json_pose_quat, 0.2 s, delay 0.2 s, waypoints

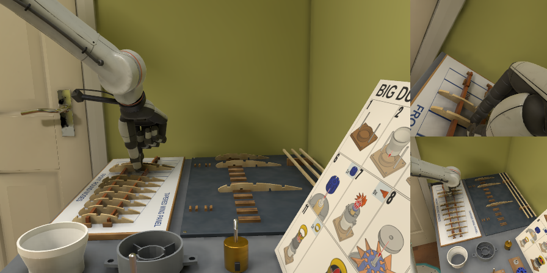R 501 345 33, 1 9 -100, 26 96 9, 0, tips 21 55 177, 23 76 178, 9 64 89, -15 61 79, -31 60 72. Base. Camera 535 -631 288, 15 97 -19, 99 -16 -3
{"arm": {"position": [0.501, 0.345, 0.033], "rotation": [0.002, -0.132, -0.990, -0.043], "gripper": 0.000, "thumb": [0.021, 0.055, 0.177], "index": [0.023, 0.076, 0.178], "middle": [0.009, 0.064, 0.089], "ring": [-0.015, 0.061, 0.079], "little": [-0.031, 0.060, 0.072]}, "base": [0.000, 0.000, 0.000]}

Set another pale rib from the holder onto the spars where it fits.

{"arm": {"position": [0.501, 0.344, 0.027], "rotation": [-0.002, -0.133, -0.990, -0.050], "thumb": [0.022, 0.063, 0.175], "index": [0.024, 0.068, 0.176], "middle": [0.009, 0.063, 0.090], "little": [-0.030, 0.059, 0.073]}}
